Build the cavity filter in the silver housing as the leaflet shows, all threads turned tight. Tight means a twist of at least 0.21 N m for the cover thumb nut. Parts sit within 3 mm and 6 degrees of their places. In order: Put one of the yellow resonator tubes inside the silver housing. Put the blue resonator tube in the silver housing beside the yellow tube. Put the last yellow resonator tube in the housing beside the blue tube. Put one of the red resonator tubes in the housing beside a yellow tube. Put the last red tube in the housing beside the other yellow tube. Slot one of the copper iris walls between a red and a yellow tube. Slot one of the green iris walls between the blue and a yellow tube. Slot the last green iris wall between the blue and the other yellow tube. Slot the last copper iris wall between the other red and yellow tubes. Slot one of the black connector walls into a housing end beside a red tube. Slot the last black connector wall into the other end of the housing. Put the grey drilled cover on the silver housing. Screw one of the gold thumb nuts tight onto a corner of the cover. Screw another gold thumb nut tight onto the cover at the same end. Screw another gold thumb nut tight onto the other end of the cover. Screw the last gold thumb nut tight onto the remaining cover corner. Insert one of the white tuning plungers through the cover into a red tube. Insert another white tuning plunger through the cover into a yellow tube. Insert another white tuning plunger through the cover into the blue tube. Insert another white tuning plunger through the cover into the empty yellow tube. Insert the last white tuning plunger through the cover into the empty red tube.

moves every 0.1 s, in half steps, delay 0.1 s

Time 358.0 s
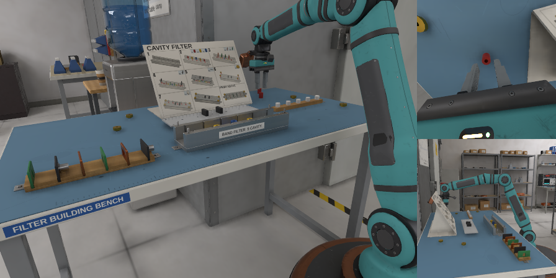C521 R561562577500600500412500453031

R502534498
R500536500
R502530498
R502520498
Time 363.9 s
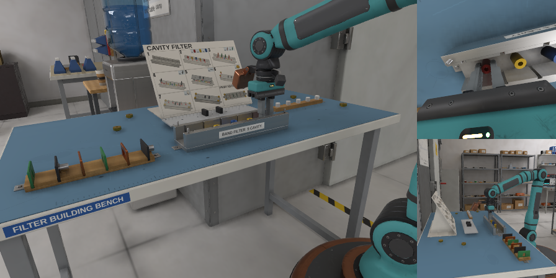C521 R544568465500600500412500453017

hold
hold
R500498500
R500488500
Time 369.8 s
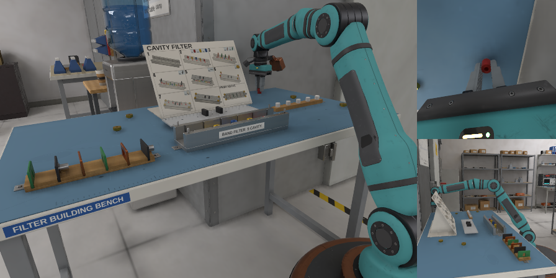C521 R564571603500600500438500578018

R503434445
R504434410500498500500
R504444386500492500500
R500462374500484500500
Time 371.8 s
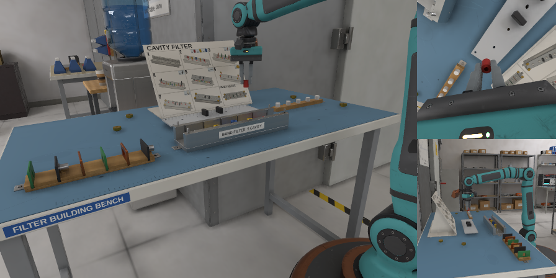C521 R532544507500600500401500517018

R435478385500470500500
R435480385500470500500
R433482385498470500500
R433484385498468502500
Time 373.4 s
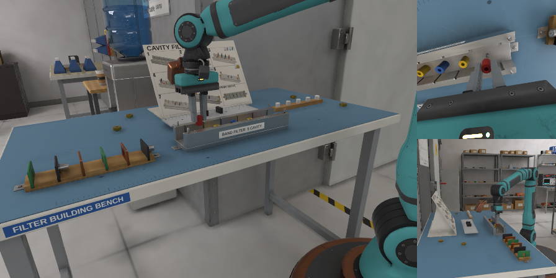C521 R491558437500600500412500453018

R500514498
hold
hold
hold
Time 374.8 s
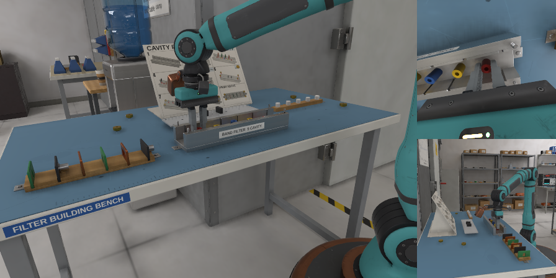C521 R491566436500600500412500453018

R502508498
R502506498
hold
hold
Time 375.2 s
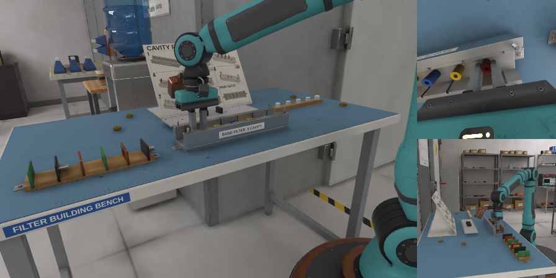C521 R491568436500600500412500453018

R504500497500500500513
hold
hold
hold
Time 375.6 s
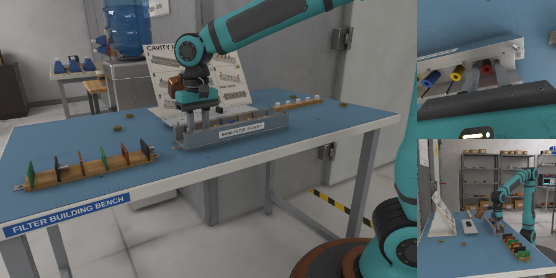C521 R491568436500600500412500453031

R502488500
R502470500
R495442497
R488412490
R468398477500500500484
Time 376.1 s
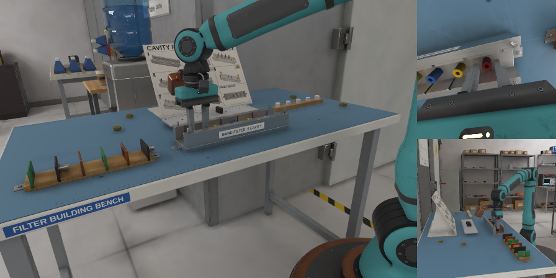C521 R491564436500600500412500453031

R443400463
R418424446
R400452435
R392476430
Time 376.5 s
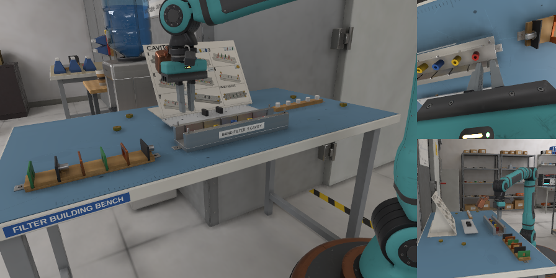C521 R482547431500600500412500453015

R387494429
R387508427
R389516427
R389520427
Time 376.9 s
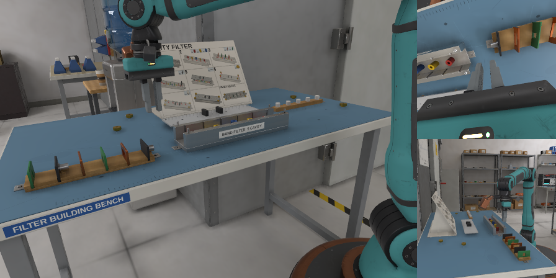C521 R461545418501600500412501453015

R389520429
R391520428
R394520432
R407524438
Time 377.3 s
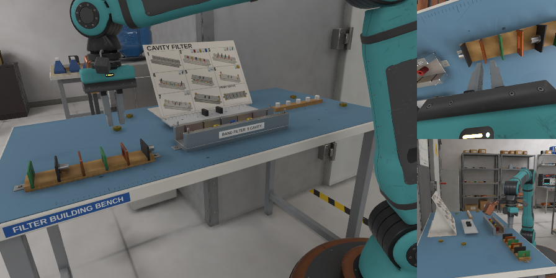C521 R441549405501600500412501453015

R423528450
R448530464
R473528480
R491522491500500502500
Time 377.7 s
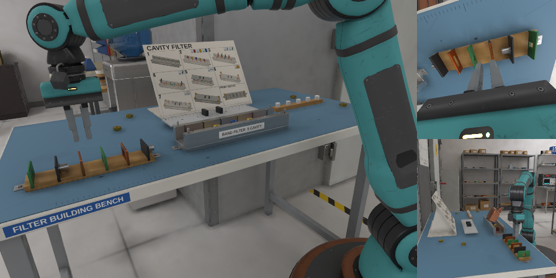C521 R426554396501600500412501453015

hold
R502502498
hold
hold
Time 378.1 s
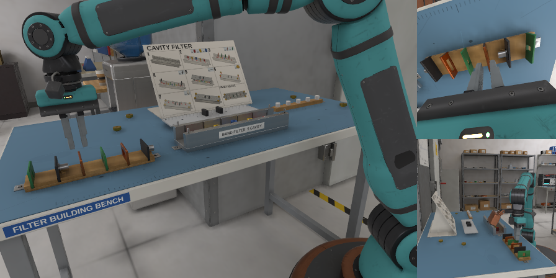C521 R424557395500600500412500453015

R502510498
R499522496
R499534496
R500536498
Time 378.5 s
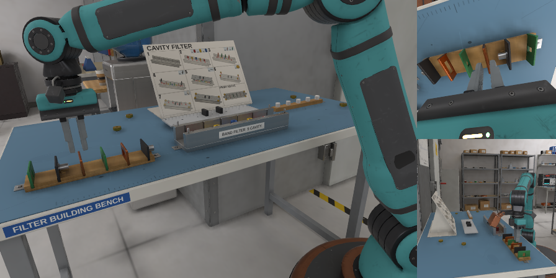C521 R424560395500600500412500453015

R502528500
R502518500
R502508498
R502502498
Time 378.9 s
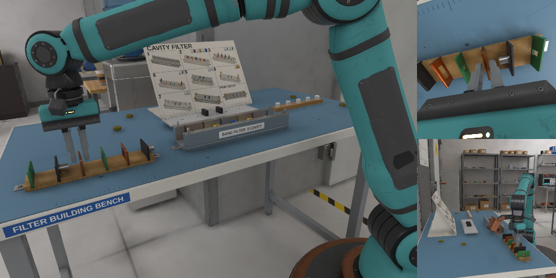C521 R424565395500600500412500453015

hold
R502498500500500500485
hold
hold
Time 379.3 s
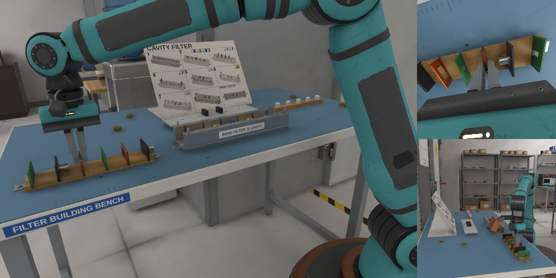C521 R424566395500600500412500453004

hold
R502494498
R502480498
R504462499
R513432504
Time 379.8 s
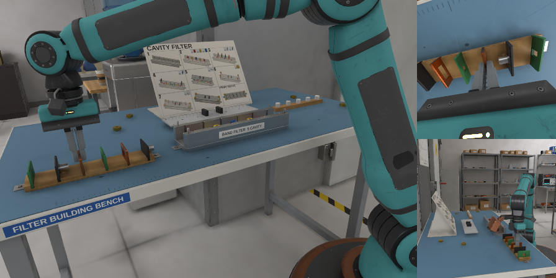C521 R424564395500600500412500453004

R524412512
R551416528
R580438546
R601466559
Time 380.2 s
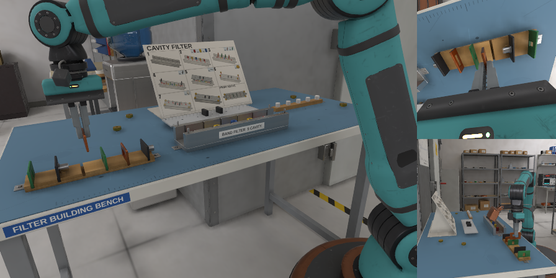C521 R429551398500600500412500453004

R609480563
R610490565
R610492565
R610492565
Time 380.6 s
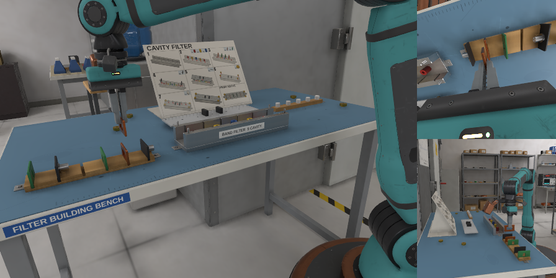C521 R448548410500600500412500453004

R612490565
R612490565
R611492563
R609492563
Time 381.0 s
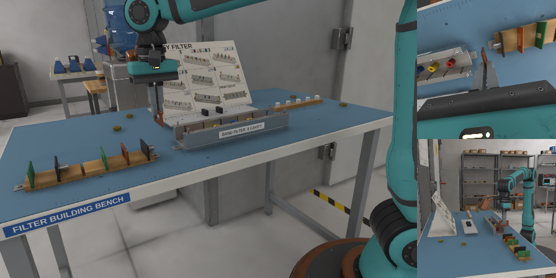C521 R468547422500600500412500453004

R609492563
R605494562
R599500559
R581514548
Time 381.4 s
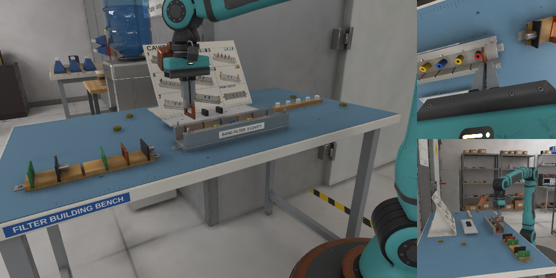C521 R488546434500600500412500453004

R560526535
R533532519
R515526508
R504514501
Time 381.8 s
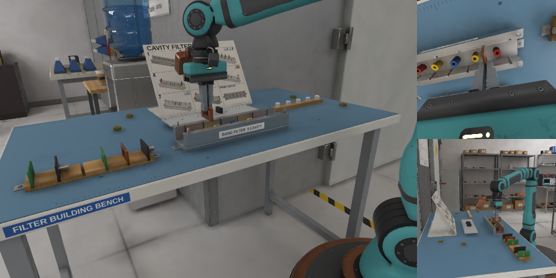C521 R497551440500600500412500453004

hold
R504500497
hold
hold
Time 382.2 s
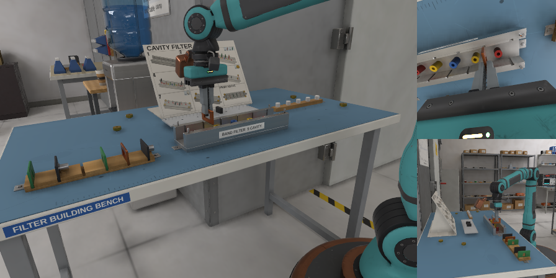C521 R497553440500600500412500453004

hold
R502500498498500502500
R502506498
R502510500
R502510500
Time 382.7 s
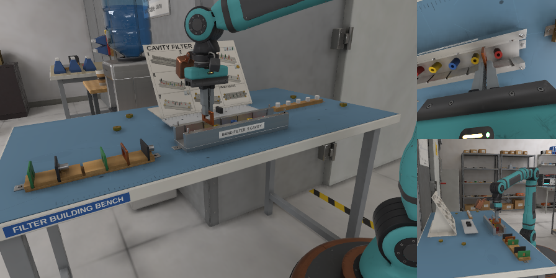C521 R498554440499600499412499453004

R502510500
R502508498
R502510498
R502510498
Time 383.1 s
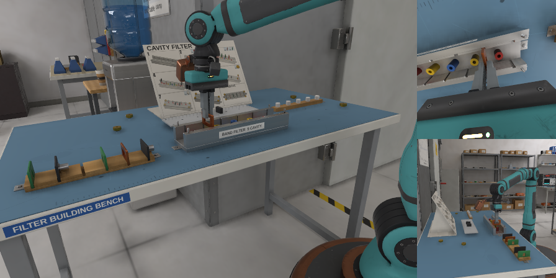C521 R497556440499600499412499453004

R502510500
R502510500
R502510498
R502510498
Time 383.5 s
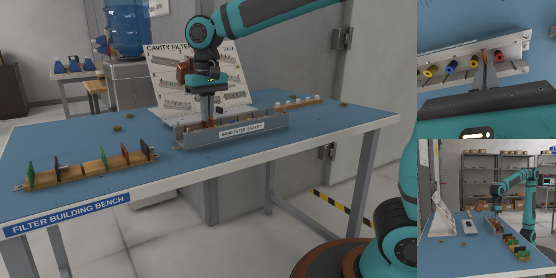C521 R497558440499600499412499453004

R502510498
R502510500
R502510500
R502510498
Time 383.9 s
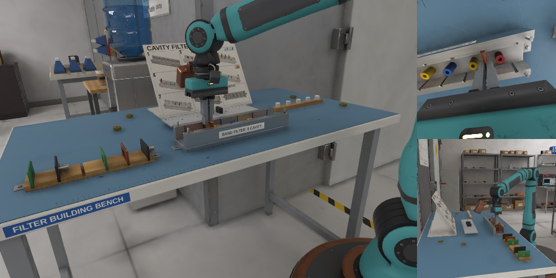C521 R497561440499600499412499453004

R504510497
R504510497
R502510500
R502510498
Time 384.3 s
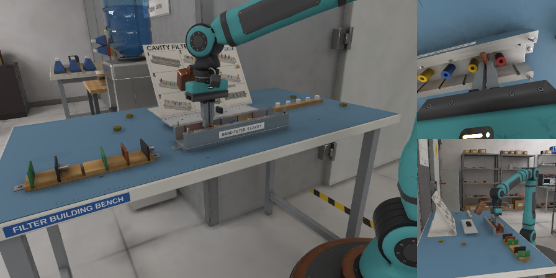C521 R498563440499600499412499453004

hold
hold
hold
R502496498
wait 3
R502498500500500500511
hold
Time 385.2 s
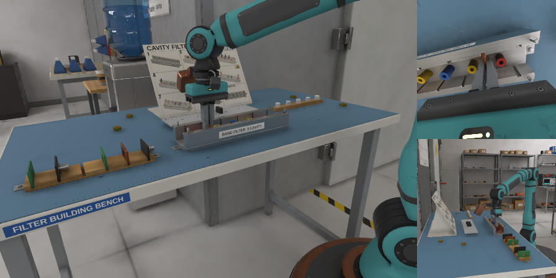C521 R497564440499600499412499453004

hold
hold
R502492498
R502476498
R497454496
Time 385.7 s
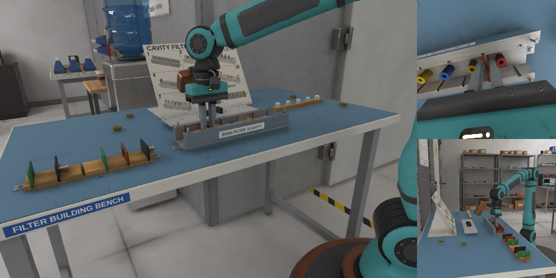C521 R497564440499600499412499453015

R488424490
R470406478
R443406463
R419424450
